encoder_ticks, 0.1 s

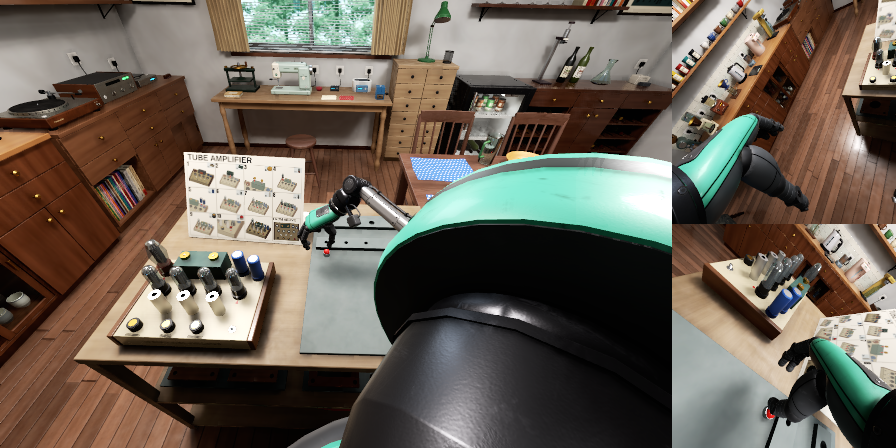R joints 5 42 11 79 73 -73 -64, 441 -450 108, 3 -1 -100, 73 69 1, 49, tips 15 15 124, 24 79 125, 6 78 125, -10 40 66, -21 39 59. L joints 10 62 46 128 78 -116 17, 311 414 494, 0 0 -100, -100 0 0, 96, tips 15 12 123, 21 -106 124, 4 -106 125, -13 -107 122, -28 -104 102. Torso joints 375. Base. Head -50 40. Camera 63 -65 661, 47 -58 -66, -77 -64 2
2107,2528,2176,2944,2873,1217,1320,49,15,15,124,24,79,125,6,78,125,-10,40,66,-21,39,59,2157,2749,2575,3499,2932,732,2241,96,15,12,123,21,-106,124,4,-106,125,-13,-107,122,-28,-104,102,375,0,0,2048,1477,2508

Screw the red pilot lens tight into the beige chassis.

2204,2530,2137,2768,2887,1214,1201,49,14,15,124,24,79,125,6,79,125,-10,40,66,-21,39,59,2156,2748,2576,3498,2932,732,2240,96,15,12,123,21,-106,124,4,-106,125,-13,-107,122,-28,-104,102,375,0,0,2048,1477,2508
